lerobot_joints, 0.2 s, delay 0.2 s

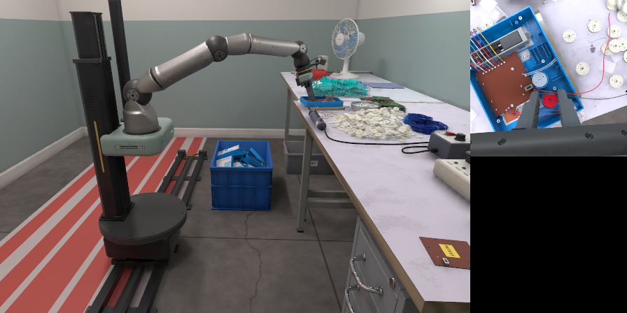R joints 3 58 38 47 -46 67 -137, 792 111 265, 34 -9 -94, -27 -96 0, 25. Torso joints 276. Base. Camera 509 -1316 561, -4 93 -38, 100 4 0
{"j1.pos": 3.3, "j2.pos": 57.9, "j3.pos": 38.2, "j4.pos": 46.9, "j5.pos": -45.5, "j6.pos": 67.4, "j7.pos": -137.1, "grip.pos": 23, "t1.pos": 276.2, "forward.pos": 0.0, "left.pos": 0.0, "turn_left.pos": 0.0}

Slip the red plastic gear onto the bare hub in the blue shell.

{"j1.pos": 3.2, "j2.pos": 55.3, "j3.pos": 38.6, "j4.pos": 47.5, "j5.pos": -44.6, "j6.pos": 69.4, "j7.pos": -137.0, "grip.pos": 33, "t1.pos": 276.3, "forward.pos": 0.0, "left.pos": -0.1, "turn_left.pos": 0.0}
